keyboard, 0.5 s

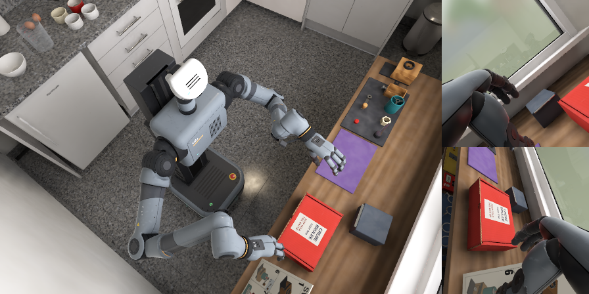R 80 975 66, 11 96 -27, 96 -4 26, 70, tips 16 4 124, 27 89 125, 6 90 124, -16 90 121. L 344 988 372, 41 82 -40, -58 57 59, 70, tips 17 -4 123, 28 -90 125, 6 -90 124, -16 -90 121. Base. Camera 1175, -6 90 43, 100 6 0

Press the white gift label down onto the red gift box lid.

esc
